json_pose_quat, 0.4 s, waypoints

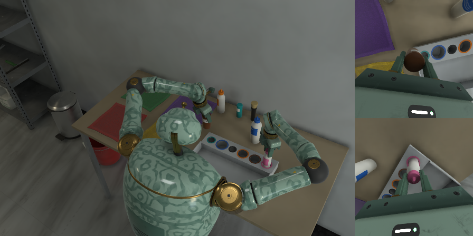R 496 -229 145, 1 0 -100, -67 -74 -1, 29. L 532 123 164, 24 -10 -97, -43 -90 -1, 43. Base. Camera -519 -545 1379, 56 45 -70, 57 -82 -8
{"right": {"position": [0.496, -0.229, 0.145], "rotation": [0.002, -0.934, 0.358, -0.005], "gripper": 0.029}, "left": {"position": [0.532, 0.123, 0.164], "rotation": [0.023, 0.967, -0.220, 0.128], "gripper": 0.043}, "base": [0.000, 0.000, 0.000]}

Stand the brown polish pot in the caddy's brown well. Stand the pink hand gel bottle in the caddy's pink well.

{"right": {"position": [0.496, -0.229, 0.139], "rotation": [0.003, -0.934, 0.358, -0.004], "gripper": 0.026}, "left": {"gripper": 0.039}}
